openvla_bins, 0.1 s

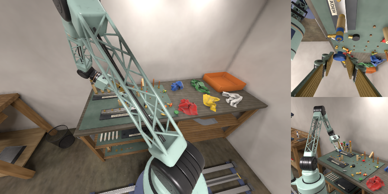R -163 -28 825, 81 48 34, 9 -67 74, 41. Base. Head -45 41. Camera 766, 0 -75 -66

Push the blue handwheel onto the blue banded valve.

124 131 128 128 128 128 46 128 128 128 128 128
